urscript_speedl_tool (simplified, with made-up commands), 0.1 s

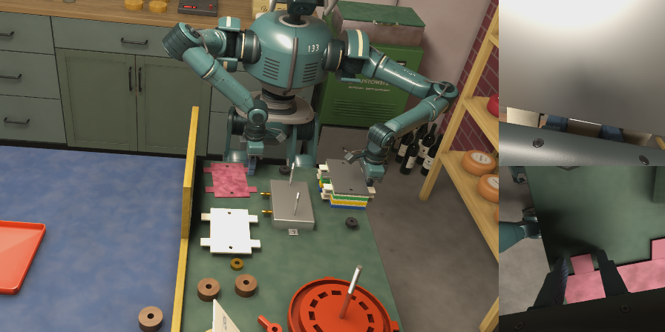R 111 974 1287, 0 100 0, 15 0 -99, 37. L 477 977 1226, 0 100 0, -3 0 100, 26. Base. Camera 989, 7 60 80, 99 -11 0

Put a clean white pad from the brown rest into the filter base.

right: speedl(in_tool([0.005, 0.012, -0.116, 0.00, 0.00, 0.00]), a=5)
right: rq_move(169)
left: speedl(in_tool([0.000, 0.000, 0.000, 0.00, 0.00, 0.00]), a=5)
left: rq_move(217)
set_base([0.000, 0.000, 0.00])
